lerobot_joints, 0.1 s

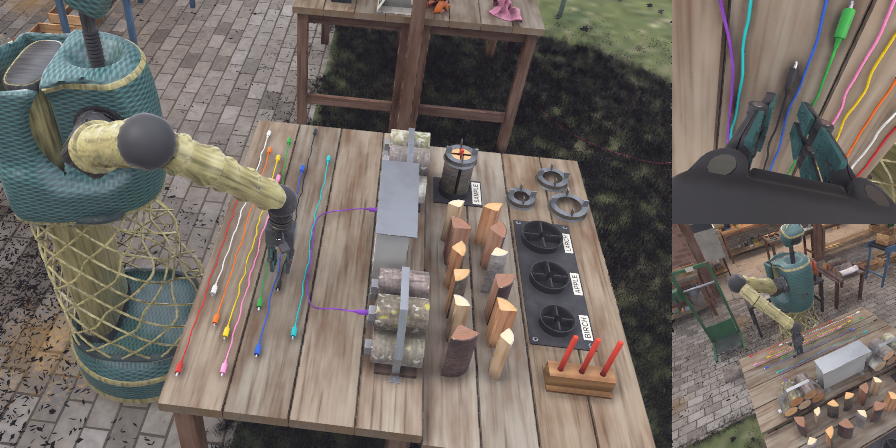R joints 141 42 13 124 -73 -45 145, 588 -336 55, -1 -2 -100, -100 9 1, 30. Torso joints 635. Base. Camera 711 -1627 1405, 2 74 -68, 100 2 5
{"j1.pos": 141.5, "j2.pos": 41.9, "j3.pos": 13.5, "j4.pos": 124.1, "j5.pos": -72.6, "j6.pos": -44.8, "j7.pos": 144.6, "grip.pos": 27, "t1.pos": 635.1, "forward.pos": 0.0, "left.pos": 0.0, "turn_left.pos": 0.0}

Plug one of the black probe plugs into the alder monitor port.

{"j1.pos": 141.0, "j2.pos": 41.8, "j3.pos": 13.4, "j4.pos": 123.9, "j5.pos": -72.9, "j6.pos": -44.3, "j7.pos": 144.7, "grip.pos": 27, "t1.pos": 633.8, "forward.pos": 0.0, "left.pos": 0.0, "turn_left.pos": 0.0}
